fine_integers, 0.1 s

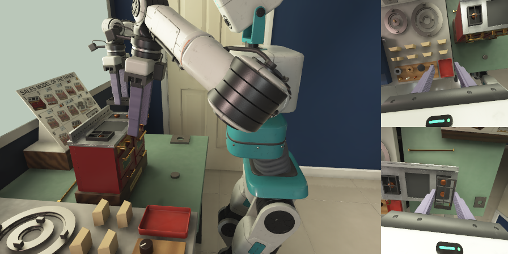R 546 -36 322, 0 0 -100, -7 -100 0, 56. L 364 320 364, 20 0 -98, 0 -100 0, 63. Base. Camera 169 871 592, 11 -92 -38, -99 -12 -1
54637,-3562,32229,31359,-1168,-33,5568,36411,32030,36377,-31262,-23,-3095,6260,0,0,0

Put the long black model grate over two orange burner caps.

54617,-2954,29529,31380,-73,-31,4570,36426,32010,36387,-31270,-22,-3095,6260,-8,0,0
